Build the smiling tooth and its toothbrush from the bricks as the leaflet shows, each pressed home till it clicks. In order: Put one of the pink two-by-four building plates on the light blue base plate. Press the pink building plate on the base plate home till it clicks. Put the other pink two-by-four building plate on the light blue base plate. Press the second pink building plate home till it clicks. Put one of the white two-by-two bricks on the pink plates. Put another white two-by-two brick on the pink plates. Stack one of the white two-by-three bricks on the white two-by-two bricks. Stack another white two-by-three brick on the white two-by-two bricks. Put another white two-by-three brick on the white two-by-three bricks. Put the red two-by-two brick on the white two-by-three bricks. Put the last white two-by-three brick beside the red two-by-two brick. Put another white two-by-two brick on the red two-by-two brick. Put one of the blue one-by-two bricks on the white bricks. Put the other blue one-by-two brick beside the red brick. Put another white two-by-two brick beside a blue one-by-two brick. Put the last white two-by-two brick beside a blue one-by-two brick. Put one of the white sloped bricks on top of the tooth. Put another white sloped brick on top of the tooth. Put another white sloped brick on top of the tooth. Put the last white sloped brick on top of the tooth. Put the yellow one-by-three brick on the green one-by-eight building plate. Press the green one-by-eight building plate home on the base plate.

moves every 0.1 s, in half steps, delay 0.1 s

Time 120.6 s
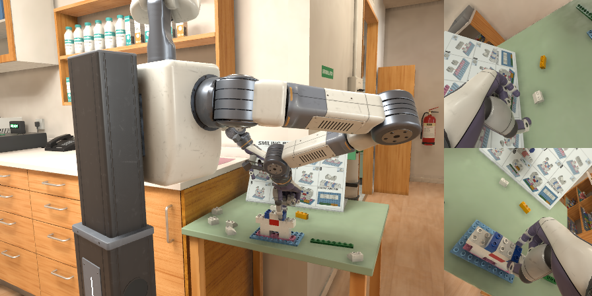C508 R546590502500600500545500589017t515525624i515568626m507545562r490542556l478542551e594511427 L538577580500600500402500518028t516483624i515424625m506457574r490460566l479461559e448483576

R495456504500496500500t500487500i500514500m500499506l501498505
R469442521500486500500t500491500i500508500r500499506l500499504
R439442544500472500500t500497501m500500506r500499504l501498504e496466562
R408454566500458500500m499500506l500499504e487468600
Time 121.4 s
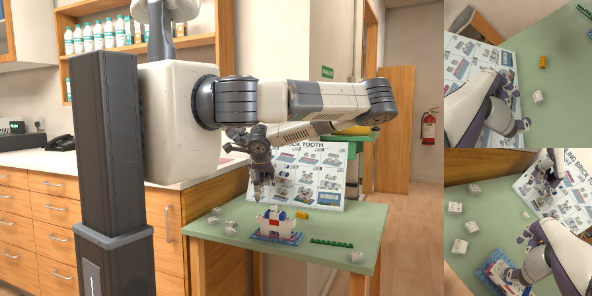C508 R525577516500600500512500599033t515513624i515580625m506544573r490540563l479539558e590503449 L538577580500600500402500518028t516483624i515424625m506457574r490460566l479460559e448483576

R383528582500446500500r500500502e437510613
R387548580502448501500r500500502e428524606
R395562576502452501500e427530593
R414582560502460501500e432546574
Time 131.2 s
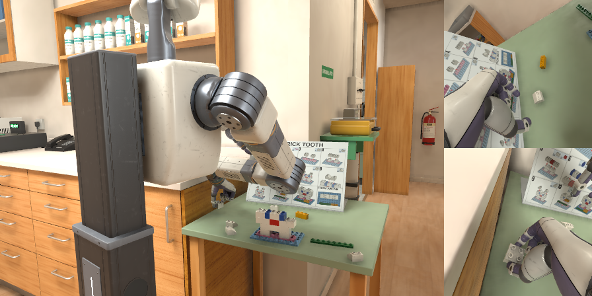C508 R495598566478595522570500571015t515525624i516565626m506544572r490540564l479540558e545552478 L537577580500600500402500518028t516483624i515424625m506457574r490460566l479460559e448483576

R592436409500494500500t506544479i507458476m500500497r500500497l501500498e608478424
R602446399500494500500i508459477m500500497l501501498e611474406
R604454396499492502500m500500497r500500497l500501498e605470391
R605462394497492500500m500500497r500500497l500500498e599464379
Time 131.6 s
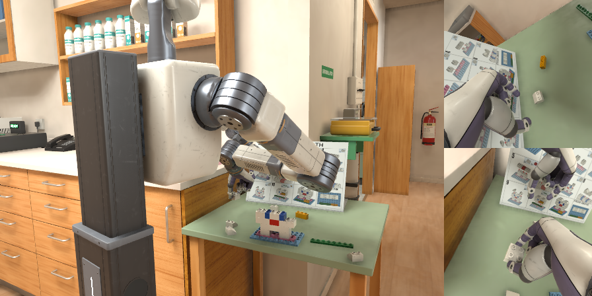C508 R512586549477595522567499574014t515527624i515566625m507544569r490540561l479540555e564548465 L538577580500600500402500518028t516483624i515424625m506457574r490460566l479460559e448483576

R606466392498492499500e591458366
R604470388500490500500t506542480m500500497r500501497l500500498e580450355
R604472388500490500500e568442343
R602478389499488502500e551432336
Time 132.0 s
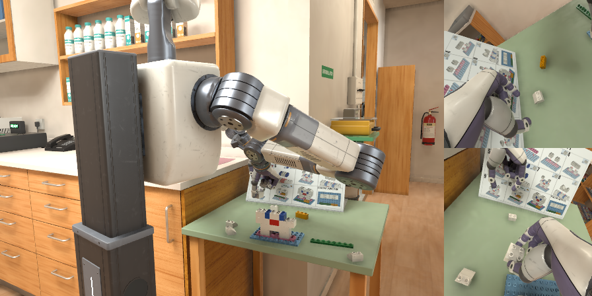C508 R532580528476595520563499578013t515527624i515566625m507544565r491541558l479540553e582540440 L538577580500600500402500518028t516483624i515424625m506457574r490460566l479461559e448483576

R602480389499486502500m500501498r499501499l500501499e532422331
R600486385499484502500e514414322
R590494388500482500500
R548524416500478500500r500502499l500501499
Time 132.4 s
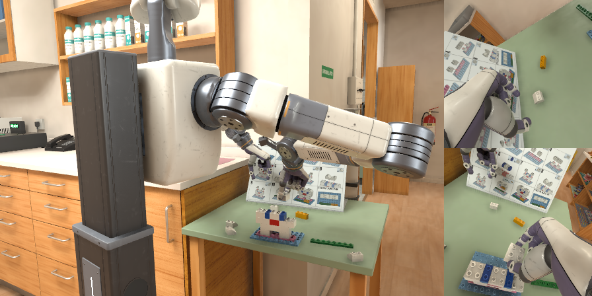C508 R551576507474595517555500583014t515527624i515566625m507545563r490542557l478541552e590526408 L538577580500600500402500518028t516483624i515424625m506457574r490460566l479460559e448483576

R506552452500476500500
R486564485
R492556497498492499500
R497534500
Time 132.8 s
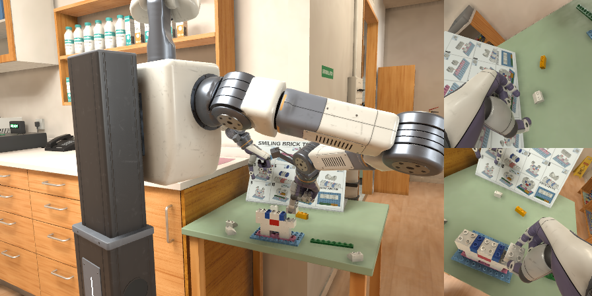C508 R554585498472595514544500590014t515527624i515566625m507545563r490543556l478542551e587521393 L538577580500600500402500518028t516483624i515424625m506457574r490460566l479460559e448483576

R500514500500500500500
hold
hold
hold
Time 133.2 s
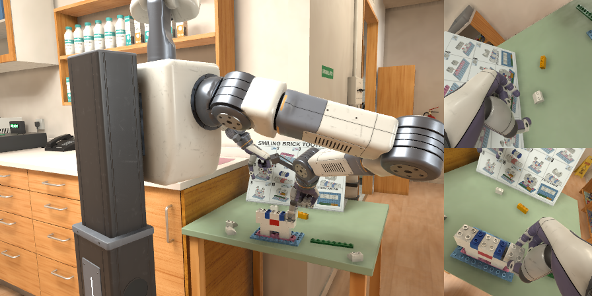C508 R554588498472595514544500590014t515527624i515566625m507545563r490543556l478542551e587523394 L538577579500600500402500518028t516483624i515424625m506457574r490460566l479460559e448483576

hold
R496502502
R492504504
R492504504
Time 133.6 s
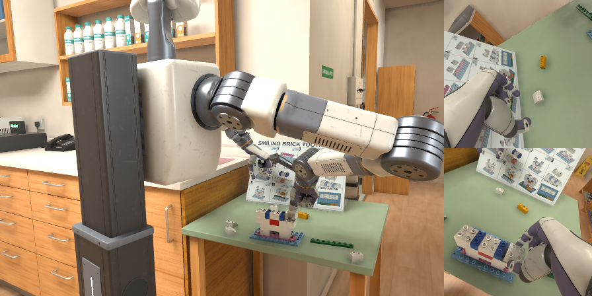C508 R553588498472595514544500590014t515527624i515566625m507545563r490543556l478542551e587523394 L538577580500600500402500518028t516483624i515424625m506457574r490460566l479460559e448483576

R498504503
R500506500
R500508500
R500512500
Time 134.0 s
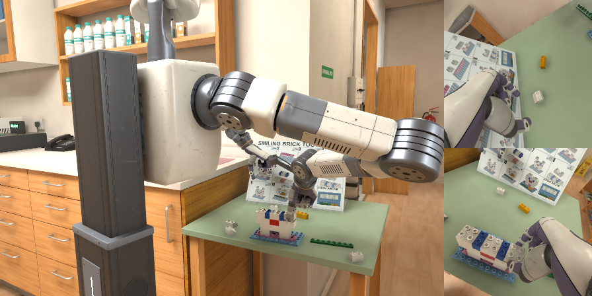C508 R552589499472595514544500590014t515527624i515566625m507545563r490543556l478542551e587524395 L538577580500600500402500518028t516483624i515424625m506457574r490460566l479460559e448483576

R499514502
R499520502
R497526500498500499500
R497524500
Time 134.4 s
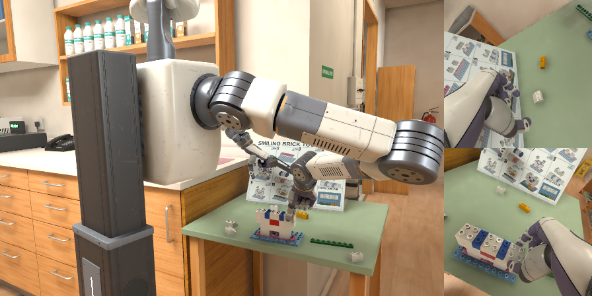C508 R552591499473595514544499590014t515527624i515566625m507545563r490543556l478542551e587525395 L537577579500600500402500518028t516483624i515424625m506457574r490460566l479460559e448483576

R497520500
R500510500
R500500500
R500498500
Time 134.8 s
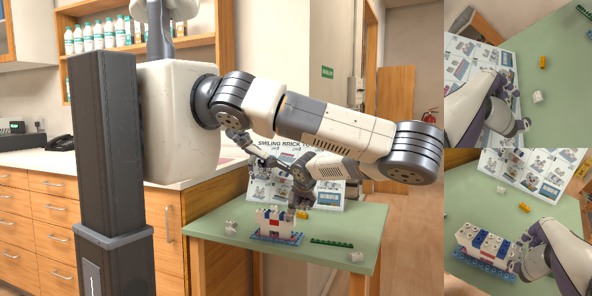C508 R552591499473595514544499590014t516527624i515566625m507545563r490543556l478542551e587526395 L537577579500600500402500518028t516483624i515424625m506457574r490460566l479460559e448483576

hold
hold
R500498500t503533487i506466485
Rt501512497i502488497
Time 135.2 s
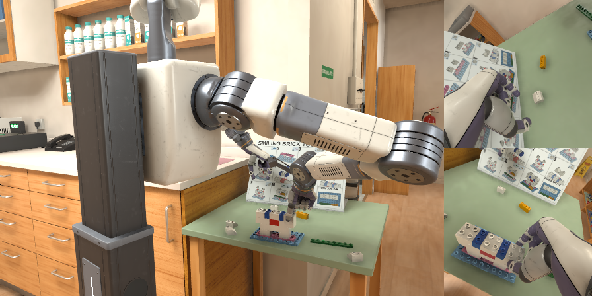C508 R552591499473595514544500590014t516527624i515566625m507545563r490543556l478542551e587525395 L538577580500600500402500518028t516483624i515424625m506457574r490460566l479460559e448483576

Rt500499500i500501500
R500494500t500497500i499503500
R500476500t500496500i499505500
R504456495498502499500t500487500i500513500m500499505r500498504l501498503
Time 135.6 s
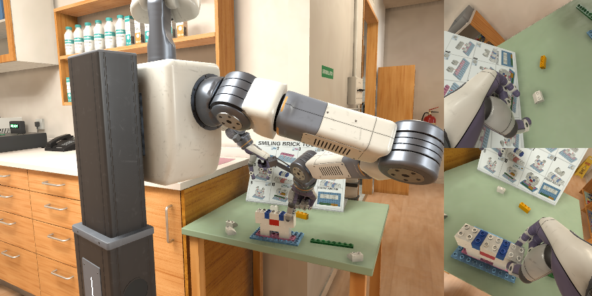C508 R552590499473595513544500590018t515524624i515569625m507545563r490543556l478542551e587525395 L538577580500600500402500518028t516483624i515424625m506457574r490460566l479460559e448483576

R524440478496518495500t500489500m500499506r500499503l500499503e503464480
R547438458494536491500t500493500i500507500m500500506r500498507l500499504e498456463
R575454434490558487500i500501500m500500506r500500504l500499502
R592474419485570484500m500500505r500499503l501498504
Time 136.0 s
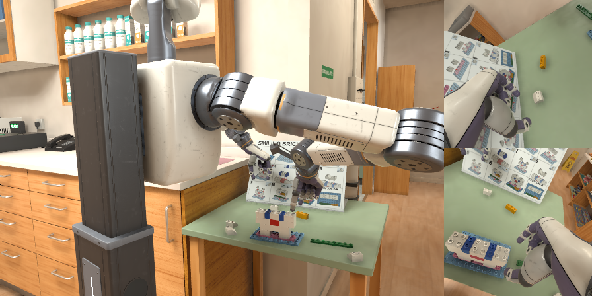C508 R558579494479597515557500582034t515513624i515580625m507544569r490541561l478541554e587519391 L538577580500600500402500518028t516483624i515424625m506457574r490460566l479460559e448483576

R603502410482578484500t500501500m500499504r500500502
R604522413479578484500r500500502l501499503
R599548419478574489500r500500502
R588570426479568492500r500500502l500500502
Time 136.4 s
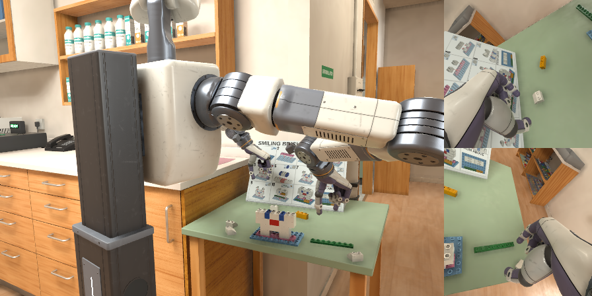C508 R578580477495599510590500544032t515514624i515580625m507543574r490541564l479539558e585515383 L538577580500600500402500518028t516483624i515424625m506457574r490460566l479460559e448483576

R569590442484552495500
R549596459487536498500r500499501e503530522
R527586478493520500500r500499501e503528522
R512568491
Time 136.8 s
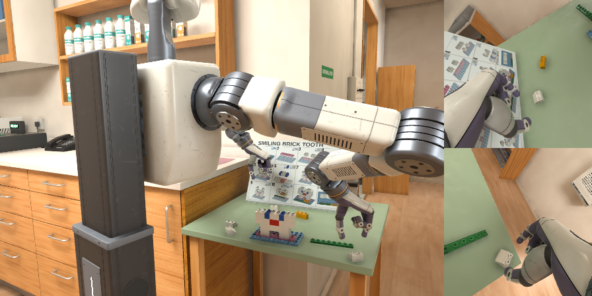C508 R591596466499600501599501514032t515514624i515580625m507543574r490541566l479539560e584519385 L538577580500600500402500518028t516483624i515424625m506457574r490460566l479460559e448483576

R501540498498502499500
hold
hold
hold
